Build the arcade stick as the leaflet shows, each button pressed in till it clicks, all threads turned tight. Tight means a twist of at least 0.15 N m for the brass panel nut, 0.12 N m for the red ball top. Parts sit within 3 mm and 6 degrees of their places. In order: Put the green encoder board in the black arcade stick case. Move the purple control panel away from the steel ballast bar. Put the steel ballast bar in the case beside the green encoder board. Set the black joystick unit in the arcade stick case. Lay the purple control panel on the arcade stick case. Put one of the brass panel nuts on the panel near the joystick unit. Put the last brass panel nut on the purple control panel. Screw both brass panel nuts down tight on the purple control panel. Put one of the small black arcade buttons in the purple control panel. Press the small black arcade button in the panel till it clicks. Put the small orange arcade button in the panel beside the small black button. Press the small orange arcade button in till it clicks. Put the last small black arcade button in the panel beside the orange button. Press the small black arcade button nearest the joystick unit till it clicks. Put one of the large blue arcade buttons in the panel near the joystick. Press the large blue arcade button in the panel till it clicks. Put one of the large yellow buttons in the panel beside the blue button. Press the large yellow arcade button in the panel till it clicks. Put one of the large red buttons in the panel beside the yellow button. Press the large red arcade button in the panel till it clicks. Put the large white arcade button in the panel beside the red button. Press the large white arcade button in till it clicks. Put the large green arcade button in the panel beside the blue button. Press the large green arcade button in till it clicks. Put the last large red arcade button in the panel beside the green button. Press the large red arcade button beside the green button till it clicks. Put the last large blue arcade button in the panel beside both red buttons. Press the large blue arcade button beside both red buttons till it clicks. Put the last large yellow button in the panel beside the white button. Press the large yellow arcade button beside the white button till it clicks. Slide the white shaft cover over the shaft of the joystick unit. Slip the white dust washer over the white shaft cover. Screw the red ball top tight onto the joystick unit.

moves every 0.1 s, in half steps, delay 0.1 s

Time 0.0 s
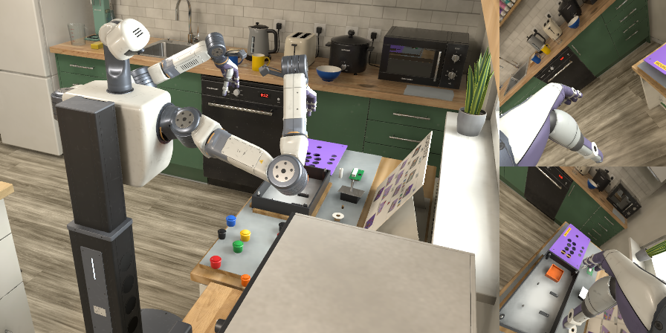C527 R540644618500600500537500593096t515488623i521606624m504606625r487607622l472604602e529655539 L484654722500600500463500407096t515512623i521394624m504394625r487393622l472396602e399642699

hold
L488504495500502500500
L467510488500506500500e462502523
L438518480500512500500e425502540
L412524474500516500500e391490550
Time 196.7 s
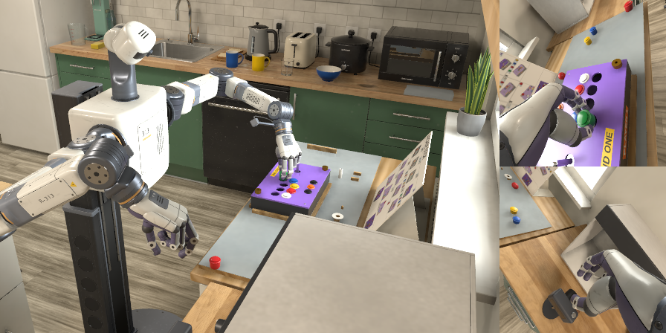C527 R464647443500600500600500504035t515522624i523572626m506572625r490541566l479539560e370640451 L534702631501600500473500596022t515471624i524434625m506434625r490458556l478458551e474644713

hold
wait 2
Lt501491498i499505499m500505498
L500502500t500501500i500501500m500501500
Lt500502500i500498500m500498500
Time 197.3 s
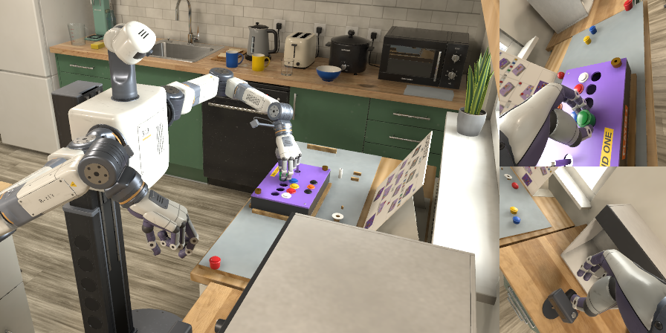C527 R464647444500600500600500505035t515522624i523572626m506572625r490541566l479539560e370640451 L534702631501600500472500596022t515471624i524434625m506434625r490458556l478458551e474645713

Lt500503500i500496500m500495500
Lt500506500i500492500m500492500r500501502l500501501
L500498500t500507500r500503503l500502504
L500482500496502500500t500505500i500496500r500501506l500501503
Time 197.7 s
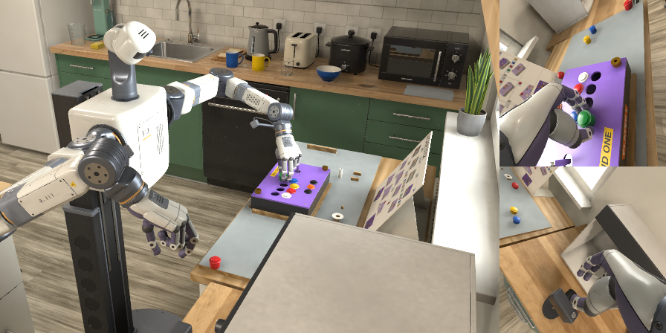C527 R464647444500600500600500505035t515522624i523572626m506572625r490541566l479539560e370640451 L534703631501600500472500596031t515476624i524430625m506429625r490458557l478459552e474645713

L500466498492502498500t500502500m500499500r500500504l501501506
L506462484486500496500r500501503
L507474470482500495500r500500502l501501504
L509500468484500496500r500500502
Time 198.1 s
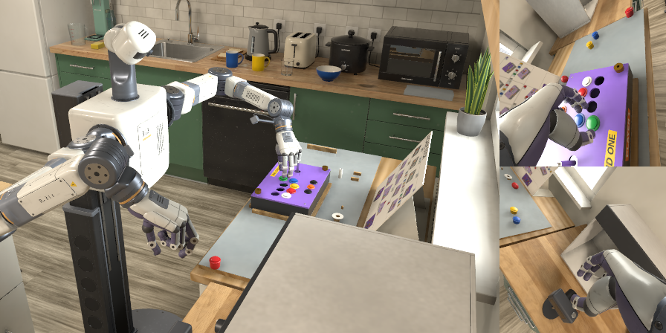C527 R464647444500600500600500505035t515522624i523572626m506572625r490541566l479539560e370640451 L535698630502600495473505596040t515480624i524426625m506426625r490460562l479461558e473644714

L507522476488500496500r500500502e510500496
L504538486r500500502
L502540494
L500542498
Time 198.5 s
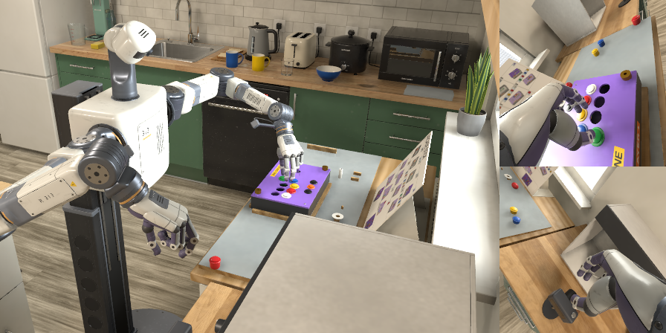C527 R464647443500600500600500505035t515522624i523572626m506572625r490541566l479539560e370639451 L536700624504599487473514595040t515480624i524426625m506426625r490460565l479461559e475644713

L500550498
L500550498t500500501r500500501
hold
hold
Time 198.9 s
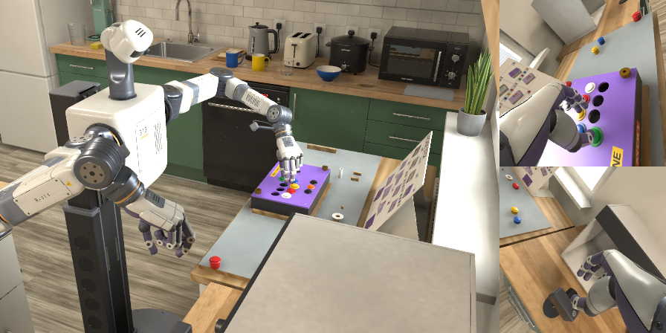C527 R462647444501600500600499505035t515522624i523572626m506572625r490541566l479539560e370639451 L536701624506599488473513595039t515480623i524426625m506426625r490460566l479461559e476645712

Lt500501502
hold
L502536496t500504503i500498500m500498500
L502514496t500505503
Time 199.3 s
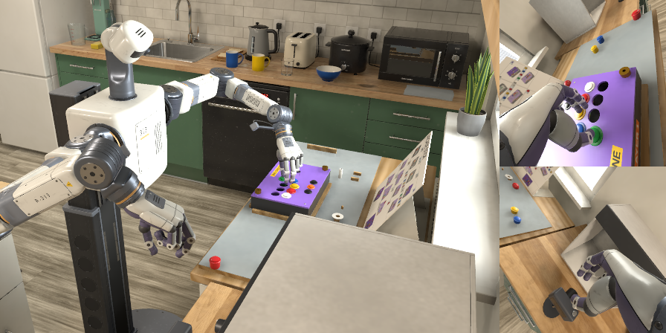C527 R462647443500600500600500505035t515522624i523572626m506572625r490541566l479539560e370639451 L536701624505599490473512595038t515479623i524426625m506426625r490460566l479461559e476645712

L496488484t500506503
L485458468494500502500t500506501
L466446441496496500500
L449462416500494500500t500499499
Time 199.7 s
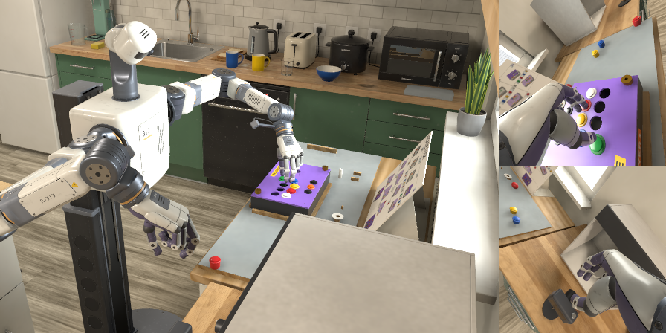C527 R464647444500600500600500504035t515522624i523572626m506572625r490541566l479539560e370639451 L535696620503599488473512595046t515485626i524424625m506424625r490460566l479461559e476645712

L439492398502494500500
L441510392504494500500t500498499e561506458
L443518392504494502500e570504448
L441518392504494502500e578510434
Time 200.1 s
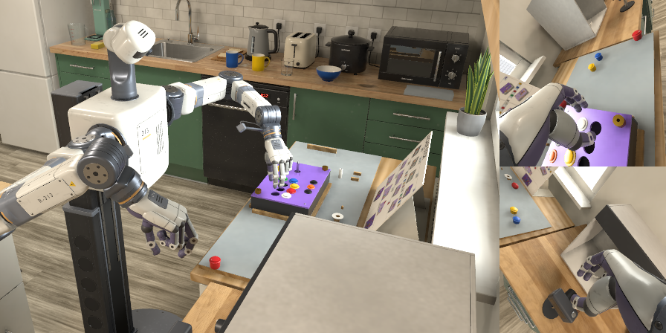C527 R464647443500600500600500504035t515522624i523572626m506572625r490541566l479539560e370639451 L523695601504599490469510594044t515483625i524424625m506424625r490460566l479461559e484645707

L439518394502494502500
L437516392502492502500
L441518392504492502500
L443516392504492502500
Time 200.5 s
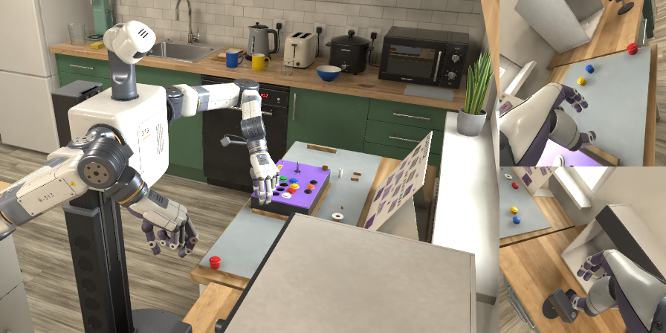C527 R463647444500600499600500504035t515522624i523572626m506572625r490541566l479539560e370639451 L511698581503600493465508593044t515483625i524424625m506424625r490460566l479461559e499649692

L441518392504494502500e568528372
L439516392502494500500e558524366
L439518392504494500500e546530355
L439518392504492502500e533532353
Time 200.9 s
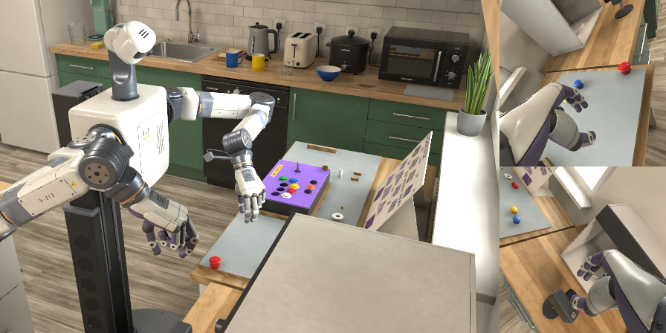C527 R464647444500600499600500505035t515522624i523572626m506572625r490541566l479539560e370639451 L501701562502600495461505592044t515483625i524424625m506424625r490460566l479461559e513654668

L441518392504492502500e519530351
L441518394504494502500e508522356
L443516396502494502500e496520364
L445518404502494502500
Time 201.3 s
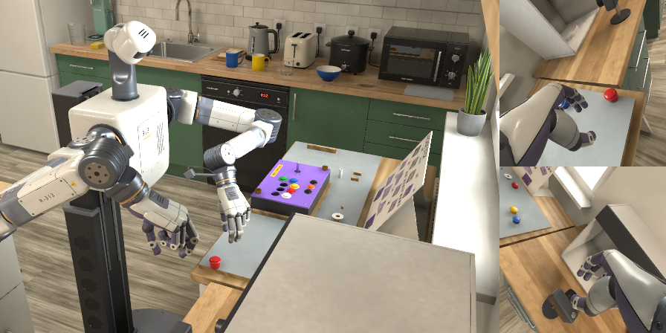C527 R464647444500600499600500504035t515522624i523572626m506572625r490541566l479539560e370639451 L488705539501600499456501590044t515483625i524424625m506424625r490460566l479461559e517660639

L456520425502496500500
L473522455502498500500
L489518480
hold
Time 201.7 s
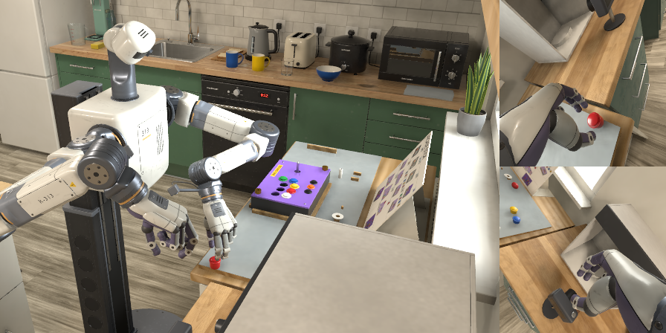C527 R463647443500600500600500505035t515522624i523572626m506572625r490541566l479539560e370639451 L481709526500600501454500589044t515483625i524424625m506424625r490460566l479461559e514663620

hold
L500500500
hold
L500504498
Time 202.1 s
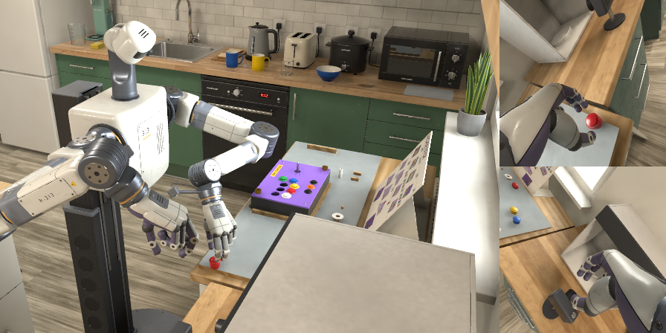C527 R464647444500600500600500505035t515522624i523572626m506572625r490541566l479539560e370639451 L481709526500600500454500589044t515483625i524424625m506424625r490460566l479461559e514664619

L500514498
L498528496
L498536496
L498534498
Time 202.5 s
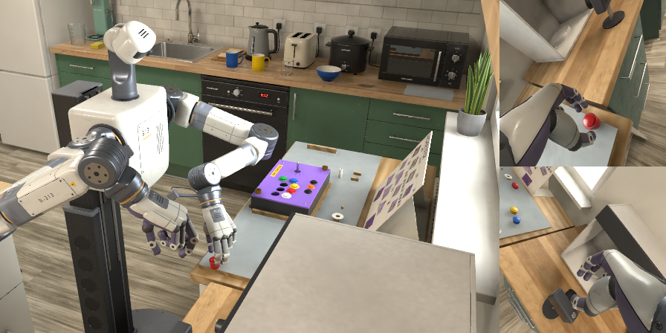C527 R464647444500600500600500504035t515522624i523572626m506572625r490541566l479539560e370639451 L480713525500600500454500589044t515483625i524424625m506424625r490460566l479461559e513666619

L500522500
hold
hold
hold
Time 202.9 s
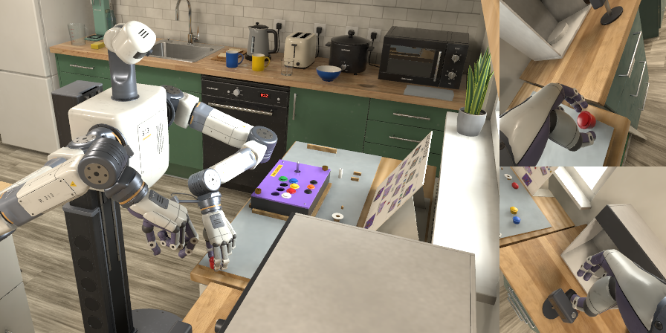C527 R464647444500600500600500504035t515522624i523572626m506572625r490541566l479539560e370639451 L480717525500600500454500589044t515483625i524424625m506424625r490460566l479461559e512668619

Lt500494500i500506500m500506500
Lt500488500i500512500m500512500
L500502500t500488500i500512500m500512500
Lt500498500i500501500m500501500
Lt501493498i499502499m500503498r500499499l500500499
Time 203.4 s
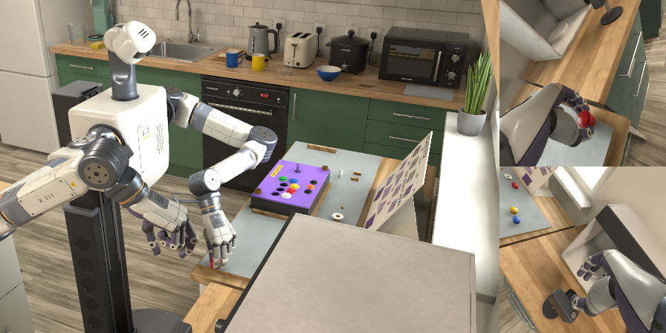C527 R464647444500600500600500505035t515522624i523572626m506572625r490541566l479539560e370639451 L480717525500600500454500589025t515474625i524434626m506434626r490460566l479461559e512668619

Lt502484495i499505498m500506497r500500497l500500497
Lt502481494i499509497m499509496l501500497
L500496500i499509498m499509497r500500497
L504482508i498510497m499510496r500500497l501499497
